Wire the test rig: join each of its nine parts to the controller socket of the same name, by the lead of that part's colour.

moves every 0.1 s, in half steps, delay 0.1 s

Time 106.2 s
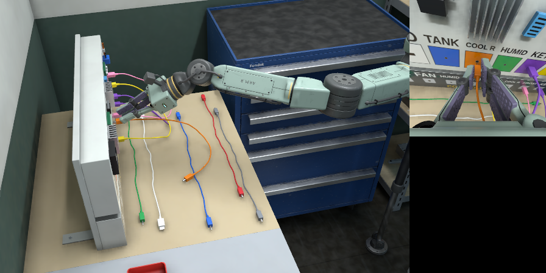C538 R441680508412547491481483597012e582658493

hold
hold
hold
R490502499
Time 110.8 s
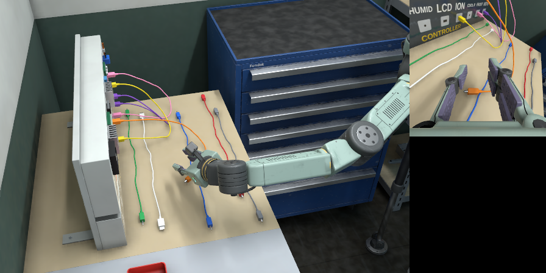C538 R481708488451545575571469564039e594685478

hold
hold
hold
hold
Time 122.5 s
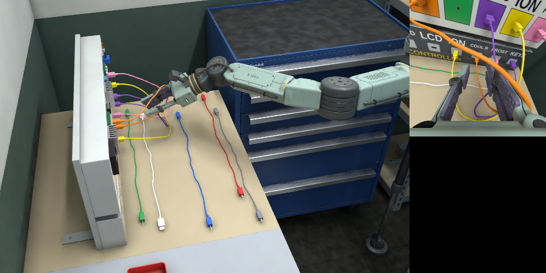C538 R456695542411545493481476595030e582661493

R579466512e537468461
R564470510501500499500e531470472
R552478507
R534484506
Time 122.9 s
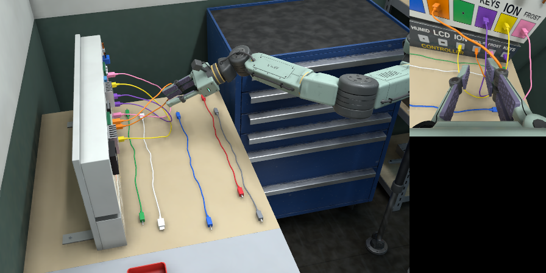C538 R472689544411545494481476595030e590654484

hold
hold
hold
hold
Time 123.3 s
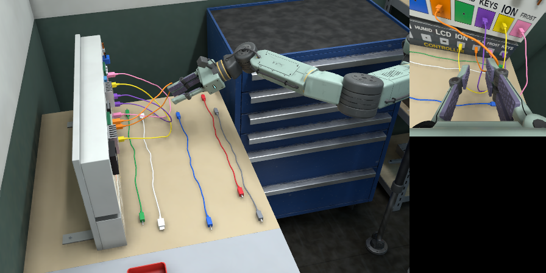C538 R475687544411545494481476595030e592652483

R533498499500500500503
R561496490500498500500
R553494459501490501500e535490468
R522496428501478501500e528492475
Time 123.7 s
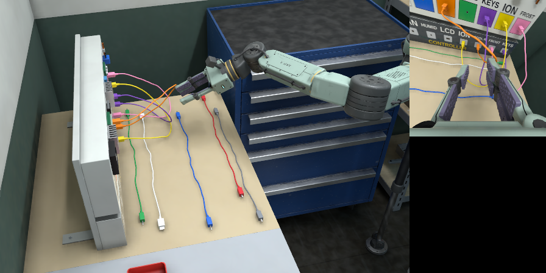C538 R483687541411545491479475595033e597651478

R492506404503470500500e514502486
R474516397503468500500e503510494
R465522394503468500500e494516500
R465526397501466501500e490518504
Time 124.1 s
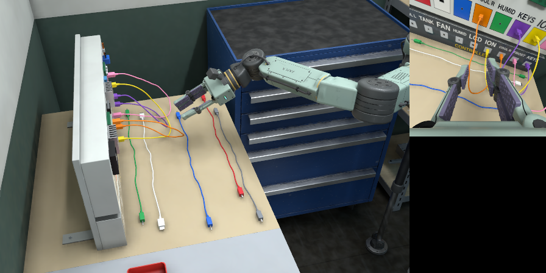C538 R480689522414545475461474588033e598651476

R466530398501466501500
R466534398501466501500
R466536398501468501500
R466534401501468501500
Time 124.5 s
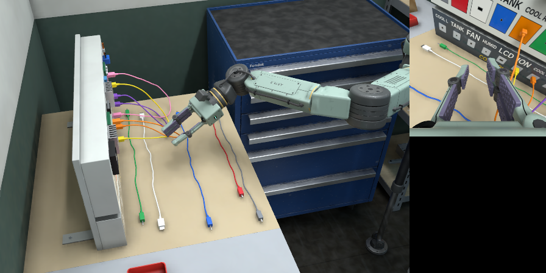C538 R472696498424545454439472574033e594658478

R465534397501466501500e474528523
R466534398501466501500e470526530
R466532398500466503500e466530537
R468532402501468504500e463534542
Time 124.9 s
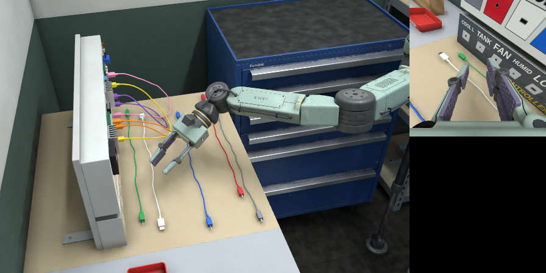C538 R465703476437545437423471556033e588665484

R469528407501470504500
R473524419500474503500
R476518436499480501500
R482512453499486501500
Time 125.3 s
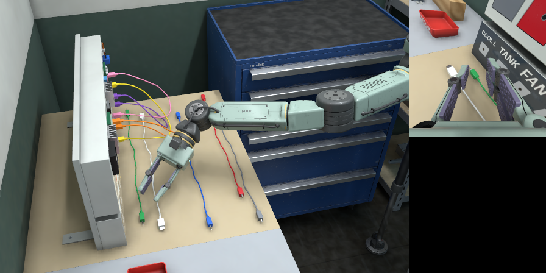C538 R459708459449545427414469541033e581670492

R492506475501492501500
hold
hold
hold
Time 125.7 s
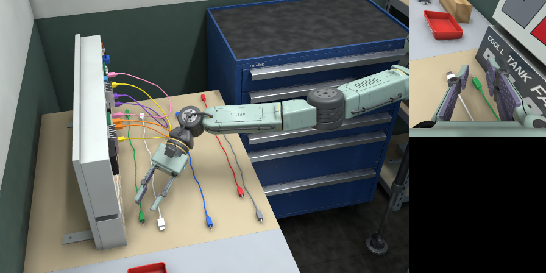C538 R458709455452545424412468536033e577673500

R493518504497500500500
R486536506
R486544508
R490534504e489510531
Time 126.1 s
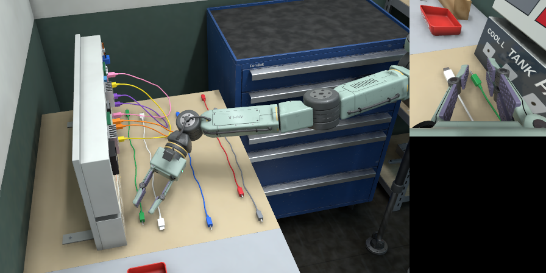C538 R456715456452544424412469537033e575677505

R492526503e489508531
R490520504
R494518503
R499506501
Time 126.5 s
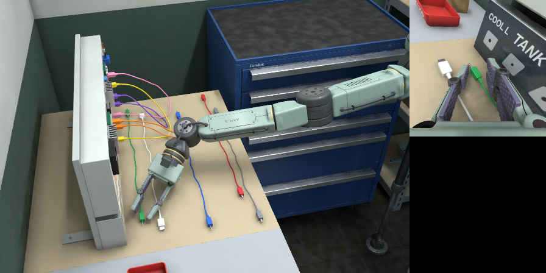C538 R454720456452544424412469537033e573679510

hold
hold
R500502500501500499467
hold
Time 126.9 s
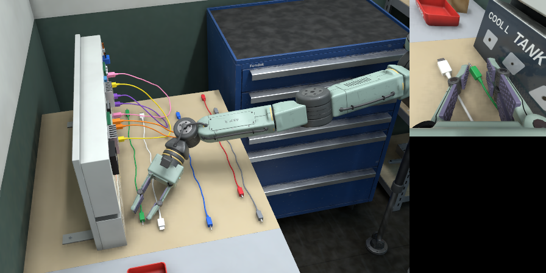C538 R454720456452544424412469537033e572679511

hold
hold
hold
hold
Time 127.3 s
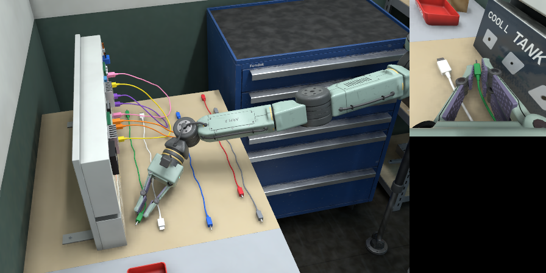C538 R454720456452544424412469537013e572679511

R501502499500500500500
hold
hold
hold
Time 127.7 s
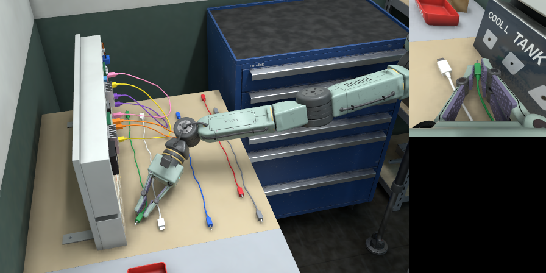C538 R454720456452544424413468537012e572679510

R516480496
R533456490
R543436475
R545428461500502500500
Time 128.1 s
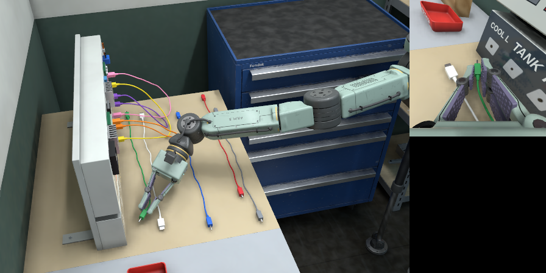C538 R460712454452544424413469537012e578672497

R544426445500504500500
R546424438
R546422435500502500500
R546422435500504500500
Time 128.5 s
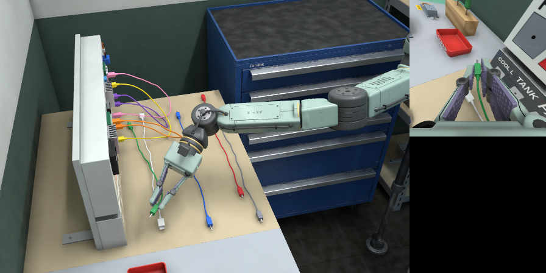C538 R468699444451544425413468539012e587663485

R547422434
R547424434500502500500
R546424435500504500500
R546422435
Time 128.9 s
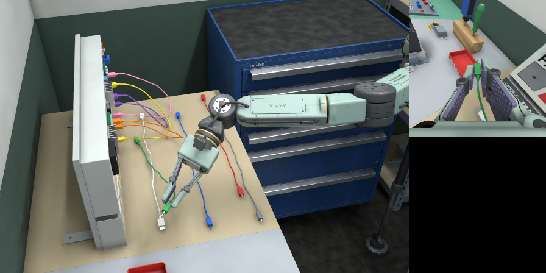C538 R479680428448544427415469541012e601652473

R546424435500502500500
R546426438500504500500
R547424437
R544424437500504500500
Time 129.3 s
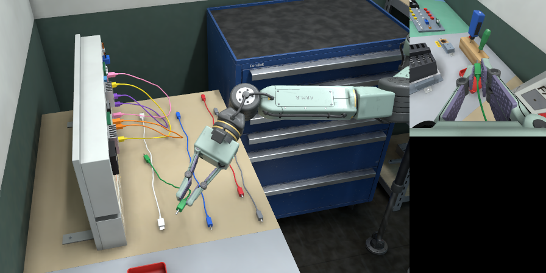C538 R488666416447544428415469543012e609647469

R544426439
R543428446500502500500
R524446496499502501500
R500474551499502501500
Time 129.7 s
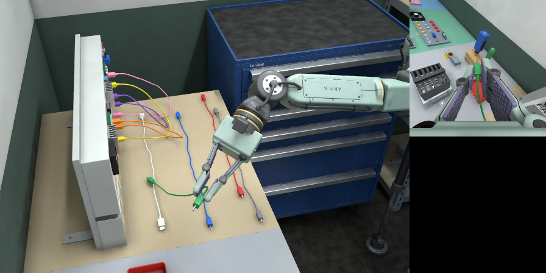C538 R497649405445544429417468545012e618640467

R480500588e494500503
R470518597e480510506
R466528602501504499500
R467526600500506497500
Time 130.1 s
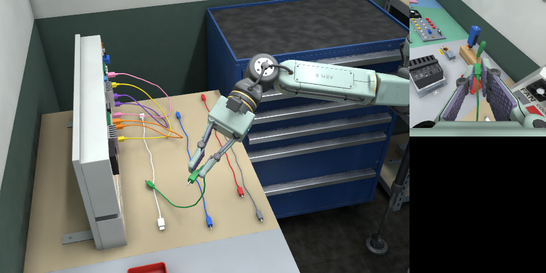C538 R493651423444543429417468546012e616640468

R467526603499510496500
R466526602499512496500
R467528603499518496500
R468526602497520494500
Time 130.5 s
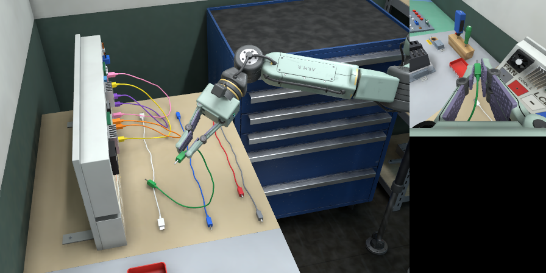C538 R485657447439544434421472554012e611640471

R467526603496524493500
R464526603496526493500e479500515
R464526603496528493500
R467526603496528493500
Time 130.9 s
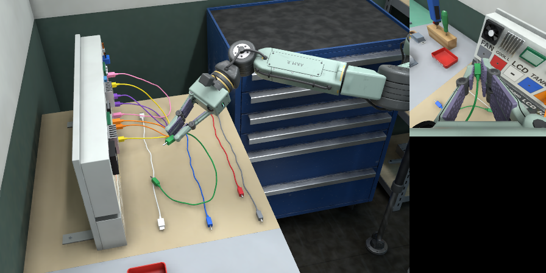C538 R478663469430546445431477569012e606641474

R467528603494526494500
R468528602494526494500
R467526600494526494500
R467524603494528494500e469506525
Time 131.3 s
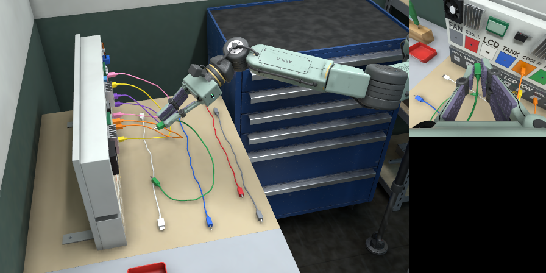C538 R471668491423547457445483582012e600643478

R467524606493528496500e467504530
R467524603494528497500
R464526600493528496500
R463528596493528496500
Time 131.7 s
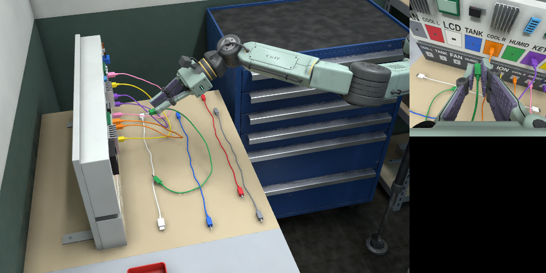C538 R463674514417548471462490592012e592645485

R457528585493526496500
R449526568494526497500
R439520535494522497500
R435514503494516500500
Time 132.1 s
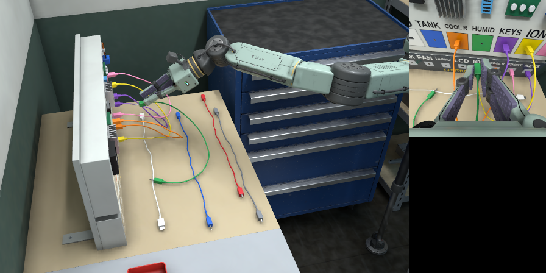C538 R452679528414549484479495598012e584650493

R441506488497510500500
R453502487
R473498493
hold
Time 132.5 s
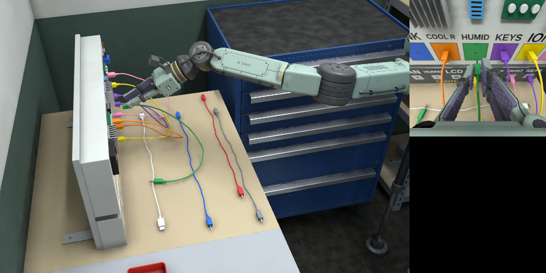C538 R443680526414549487484497599012e579654500

hold
hold
R500500497
hold
R499500496
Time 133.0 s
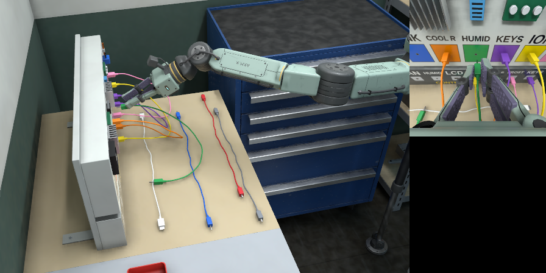C538 R442680526414549487484497599012e579654500

hold
hold
hold
R489494497
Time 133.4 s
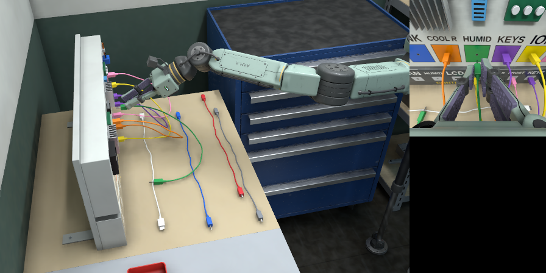C538 R442680526414549487483497599012e579654499

R479492496
R480496497
R487502499501500501500
R492504497
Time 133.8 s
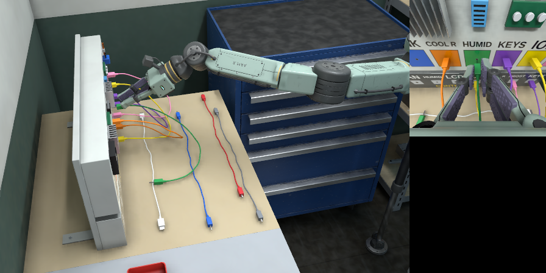C538 R439679525414549487484497599012e577655503

R490504499
hold
hold
R492504500
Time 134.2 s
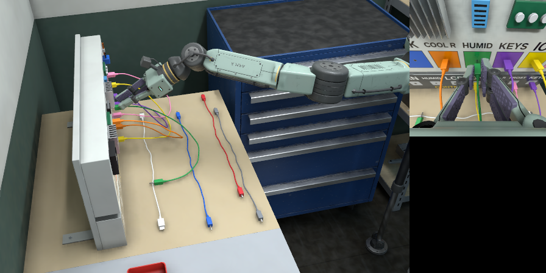C538 R438680525414549487483496598012e576655504

R489504497
hold
hold
R501504501
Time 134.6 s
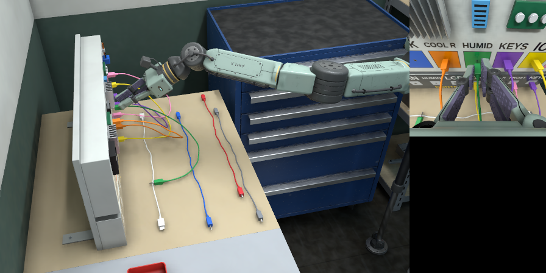C538 R438680525414550487483496598012e576656504

R514504503
R516502504
hold
hold
